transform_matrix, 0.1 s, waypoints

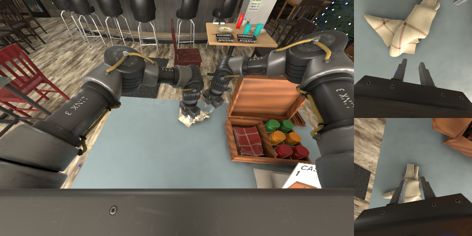R 601 -198 102, 10 2 -100, -83 -54 -9, 39. L 524 -70 98, 4 -4 -100, -76 -65 0, 32. Base. Head 0 54. Camera 123 0 662, 58 0 -81, 0 -100 0
right matrix: 0.544 -0.834 0.098 0.601 -0.838 -0.545 0.016 -0.198 0.040 -0.091 -0.995 0.102; gripper: 0.039
left matrix: 0.647 -0.762 0.038 0.524 -0.760 -0.648 -0.043 -0.070 0.057 -0.001 -0.998 0.098; gripper: 0.032
base: 0.000 0.000 0.000
head: -0.001 0.950

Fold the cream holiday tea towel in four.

right matrix: 0.544 -0.832 0.112 0.609 -0.837 -0.547 0.007 -0.203 0.055 -0.098 -0.994 0.082
left matrix: 0.693 -0.721 0.013 0.535 -0.720 -0.693 -0.025 -0.068 0.027 0.008 -1.000 0.078
base: 0.000 0.000 0.001
head: 0.007 0.952
